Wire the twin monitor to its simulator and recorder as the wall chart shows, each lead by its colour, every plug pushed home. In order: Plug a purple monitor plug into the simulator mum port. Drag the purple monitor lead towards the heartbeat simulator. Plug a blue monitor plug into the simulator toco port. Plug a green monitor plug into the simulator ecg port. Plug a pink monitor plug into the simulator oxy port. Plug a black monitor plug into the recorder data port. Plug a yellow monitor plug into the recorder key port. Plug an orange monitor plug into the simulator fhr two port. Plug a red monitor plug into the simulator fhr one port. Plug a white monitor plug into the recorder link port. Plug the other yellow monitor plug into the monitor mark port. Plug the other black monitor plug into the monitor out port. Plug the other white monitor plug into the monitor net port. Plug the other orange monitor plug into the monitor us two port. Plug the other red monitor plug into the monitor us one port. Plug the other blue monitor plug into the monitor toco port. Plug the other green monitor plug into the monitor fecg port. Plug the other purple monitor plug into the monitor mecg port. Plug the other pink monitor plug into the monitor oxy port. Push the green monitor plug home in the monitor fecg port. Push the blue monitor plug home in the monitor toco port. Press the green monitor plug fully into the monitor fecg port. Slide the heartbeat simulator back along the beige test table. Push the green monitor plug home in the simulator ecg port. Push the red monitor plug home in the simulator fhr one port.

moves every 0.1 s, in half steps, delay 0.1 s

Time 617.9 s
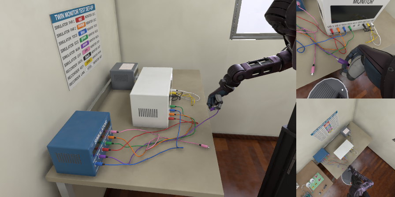C530 R570638458487589456457535583001t516529589i516547591m506538553r492536547l482535542e651574458

R458522622498542499500
R451526617497542505500
R440530609495546514500
R431534598494548518500
R423538580492548521500
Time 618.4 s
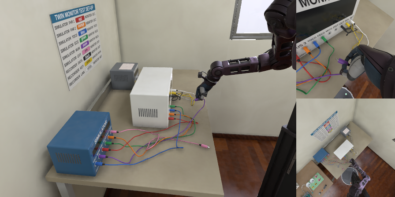C530 R557644489468586460490539592001t515529590i516547591m506538553r492536547l482535542e634582462

R420540561493546524500
R426546538494534518500
R438548522497518510500
R453542511502508504500
R468534504
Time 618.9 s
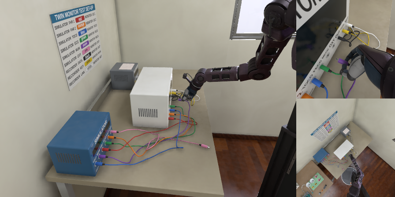C530 R539655502445577468510544589001t515529590i516547591m506538553r492536547l482535542e614590460

R483518500
R494506498500500500500t501517491i503484489r500501500
Rt501512494i503488493m500500499
Rt500507497i502491496
R500498497501500498500
